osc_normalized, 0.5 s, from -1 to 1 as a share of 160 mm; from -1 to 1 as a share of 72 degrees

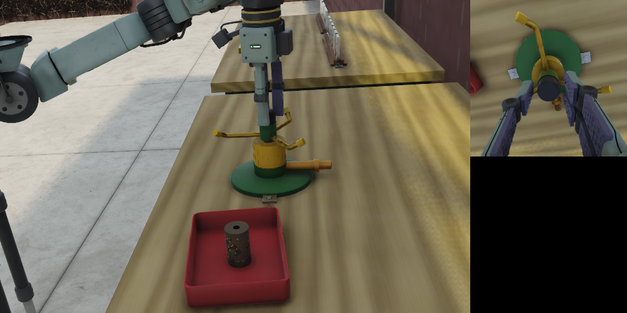R 655 -374 132, 0 0 -100, 62 79 0, 40. Base. Camera 339 -1166 431, 28 87 -41, 94 -34 -8

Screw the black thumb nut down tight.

[-0.095, -0.041, 0.402, -0.065, -0.076, 0.000, -0.39, 0.000, 0.000, 0.000]
